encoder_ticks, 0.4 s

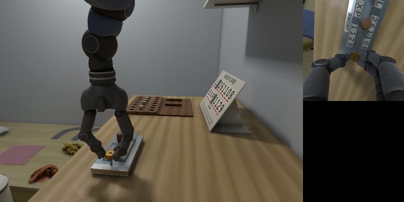R joints 96 132 -126 130 -67 -23 161, 118 -652 865, 0 0 -100, 23 -97 0, 17, tips 0 -20 177, 15 20 178, -15 20 178. Torso joints 839. Base. Camera -299 -848 1122, 94 18 -27, 19 -98 -1
3138,3545,615,3522,1285,1788,3884,17,0,-20,177,15,20,178,-15,20,178,839,0,0,2048

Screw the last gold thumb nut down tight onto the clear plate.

3101,3532,627,3525,1313,1799,3447,25,0,-24,177,15,23,178,-15,24,178,838,0,0,2048
